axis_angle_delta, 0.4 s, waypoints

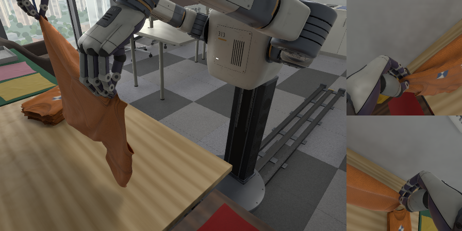R 703 -257 1258, 0 0 -100, 100 -5 0, 0, tips 17 43 123, 21 57 126, 4 56 125, -12 51 122, -28 53 109. L 724 161 1191, 0 0 -100, -100 5 0, 2, tips 16 -44 121, 21 -60 125, 4 -61 124, -12 -57 122, -28 -59 109. Base. Camera 897 537 1387, -55 -63 -55, -75 66 0

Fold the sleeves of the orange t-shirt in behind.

right position: 0.0 0.1 0.2; rotation: -0.02 -1.00 0.04 0.1; thumb: 0.0 1.0 -0.4; index: -0.1 -1.1 -0.4; middle: 0.0 -0.2 -0.2; ring: 0.0 0.0 0.0; little: 0.0 0.0 0.0
left position: 0.0 0.0 0.1; gripper: 0.0; thumb: 0.0 -0.8 -0.3; index: -0.1 0.6 -0.2; middle: 0.0 0.2 -0.1; ring: 0.0 -0.1 0.0; little: 0.0 0.0 0.0
base: -0.1 0.0 0.0
